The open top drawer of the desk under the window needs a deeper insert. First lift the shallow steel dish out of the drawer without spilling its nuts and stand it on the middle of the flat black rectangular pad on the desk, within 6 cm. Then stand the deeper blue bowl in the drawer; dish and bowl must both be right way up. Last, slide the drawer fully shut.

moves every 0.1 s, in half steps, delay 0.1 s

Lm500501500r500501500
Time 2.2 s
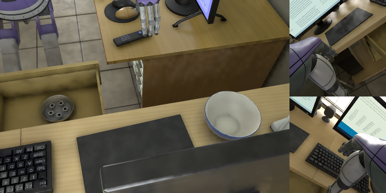C552 R419608364500600500523500403096t515488623i521606624m504606625r487607622e341583398 L503638429500600500477500597096t515512623i521394624m504394625r487393622e498642505

L489506496t500494501i500506501m500506500r500506500
L474518488503498500500t500489501i500511501m500512500r500512500
L452530477504496502500t500488501i500512501m500512500r500512500
L436540470504496502500t500487500i500512500m500512500r500512500
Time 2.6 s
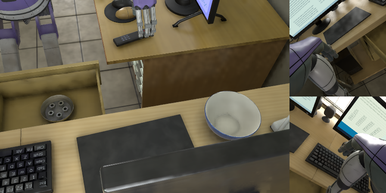C552 R419608364500600500523500403096t515488623i521606624m504606625r487607622e341583398 L499640428499600501476499597086t515504624i521403626m504402625r487402622e498642505

L426548465507494502500t500488500i500511500m500512500r500512500
L422548463507494502500t500488500i500511500m500512500r500512500
L421548462505494503500t500487500i500511500m500512500r500512500
L420548463505496503500t500489500i500511500m500512500r500512500
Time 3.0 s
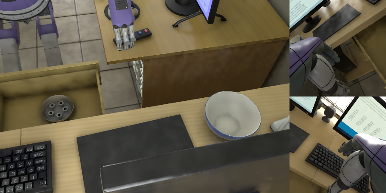C552 R419608364500600500523500403096t515488623i521606624m504606625r487607622e341583398 L483650420498600506472493596057t515489624i521417626m504417625r488417622e500636504

L428546467504496502500t500490500i500512500m500512500r500512500
L436542470504494502500t500491500i500513500m500512500r500512500e497320453
L435542469505494503500t500491500i500506500m500505500r500505500
L426548465504496505500t500497500i500505500m500505500r500505500
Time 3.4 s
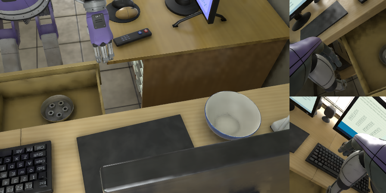C552 R419608364500600500523500403096t515488623i521606624m504606625r487607622e341583398 L468660414497599511468488594029t515477625i521432626m504432625r488432622e503604497

L422552463504496505500t500496500
L421556467504496505500t500497499i500504499
L423558468504496505500t501485496i500509497m500504498
L426560471503496503500t500497499i500502499m500501499
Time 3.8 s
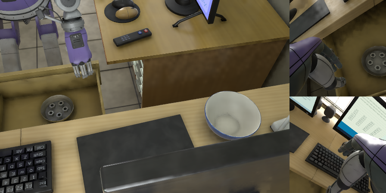C552 R419608364500600500523500403096t515488623i521606624m504606625r487607622e341583398 L451672407495599516465484592020t515471624i521436625m504435625r488435622e495585471

L433560476t501492498i500504499m500503499e466532400
L445552484t499507502i500495502m500498501e481550427
L463538490t499505502e495548457
L482520494i500496501m500498501e499530480
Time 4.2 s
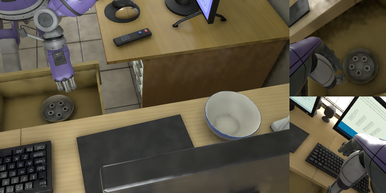C552 R418608364500600500523500403096t515488623i521606624m504606625r487607622e341583398 L439683402494598517464482592011t516465623i521440624m504438624r488435622e487589450

L495506497
hold
hold
L488514505504500502500t500497500i500503500m500503500r500503500e499518490
L475530508508498504500t501492498i500503499m500502499e496540477
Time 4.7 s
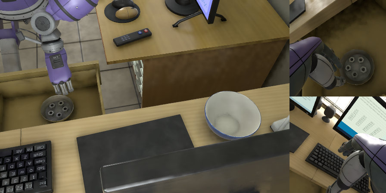C552 R419608364500600500523500403096t515488623i521606624m504606625r487607622e341583398 L437685402494598516464483592020t515471625i521436625m504435625r488435622e487593447

L465546508512496505500t500498500i500502500m500502500r500502500e496558470
L462554511512496505500m500501500e485558463
L468548511509498505500e484540469
L478536508505498503500e486524477
